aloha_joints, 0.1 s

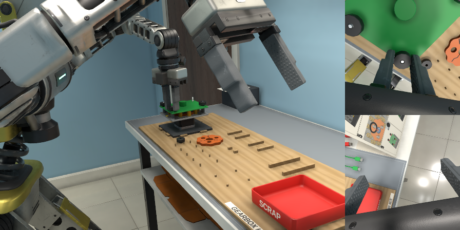R joints 126 70 -96 88 -110 102 -123, 470 -513 289, 37 -41 -83, -74 -67 0, 110. L joints 125 43 -121 114 111 -75 103, 396 176 106, 0 0 -100, 67 -75 0, 25. Torso joints 302. Base. Camera 328 -906 378, 6 96 -27, 99 -8 -8
[2.186, 0.745, -2.119, 1.984, 1.942, -1.316, 1.796, 0.22, 2.194, 1.224, -1.676, 1.531, -1.918, 1.776, -2.153, 1.00, 0.302, 0.000, 0.000, 0.000]

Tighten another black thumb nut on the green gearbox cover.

[2.133, 0.768, -2.052, 1.985, 1.909, -1.358, 1.289, 0.13, 2.194, 1.225, -1.677, 1.532, -1.918, 1.777, -2.152, 1.00, 0.302, 0.000, 0.000, 0.000]
